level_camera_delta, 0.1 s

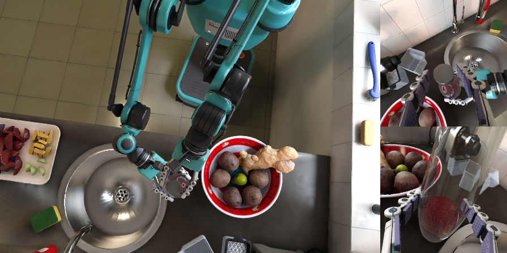R -41 953 -32, 68 47 -56, -63 0 -78, 85. L -44 764 -23, -34 71 -62, -88 0 48, 57. Camera 1073, 0 98 20, 100 0 0

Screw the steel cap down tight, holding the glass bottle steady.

R500500500500500500490 L499500501499476500500
